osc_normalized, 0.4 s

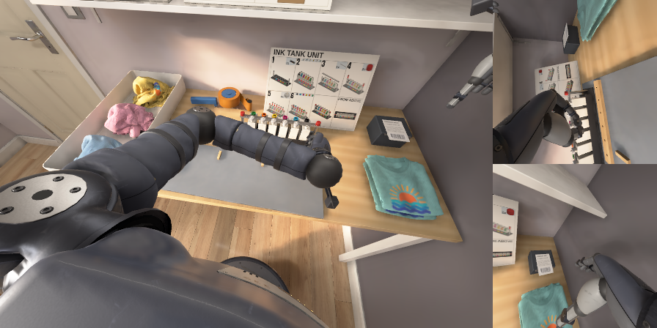R 700 -260 343, 0 0 -100, 89 -46 0, 96, tips 15 -12 123, 21 106 124, 4 106 125, -13 107 122, -28 104 102. L 527 38 139, 36 62 -70, -86 51 0, 6, tips 15 -31 124, 16 -59 126, 6 -44 64, -10 -41 57, -22 -42 51. Base. Head 27 56. Camera 113 32 620, 50 25 -83, 46 -89 0

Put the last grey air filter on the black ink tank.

[0.000, 0.000, 0.000, 0.000, 0.000, 0.000, -1.00, 0.000, 0.000, 0.000, 0.000, 0.000, 0.000, 0.000, 0.000, 0.000, 0.000, 0.000, 0.000, 0.000, 0.000, 0.000, 0.328, 0.053, 0.022, -0.668, 0.401, -0.004, 1.00, 0.000, 0.000, 0.000, 0.000, 0.000, 0.000, 0.000, -0.007, -0.009, 0.002, -0.005, -0.006, 0.000, 0.000, 0.000, 0.000, 0.000, 0.000, 0.000, 0.000]
